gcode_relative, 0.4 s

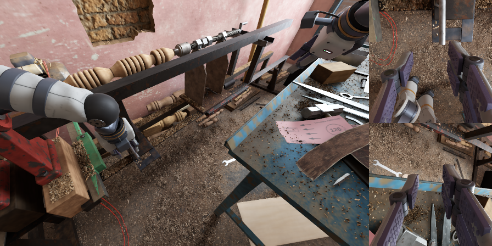R 594 -317 929, 62 -4 -78, 67 -48 56, 30. L 381 227 701, 15 15 -98, 70 -72 0, 45. Camera 152 5 1116, 67 4 -75, 7 -100 0

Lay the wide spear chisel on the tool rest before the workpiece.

T1 G91 G1 X34.6 Y-53.9 Z-39.0 A-10.5 B-1.8 C-7.6 S30.4
